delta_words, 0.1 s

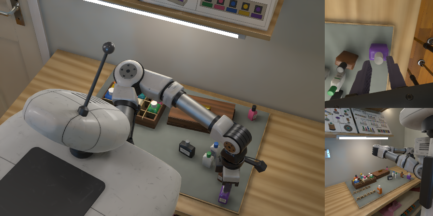R 215 1202 756, 0 100 0, -10 0 -100, 28. Base. Camera 1303, 1 75 66, 100 -1 0

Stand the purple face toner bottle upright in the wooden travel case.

R down 5 tipaway 0 B500500500
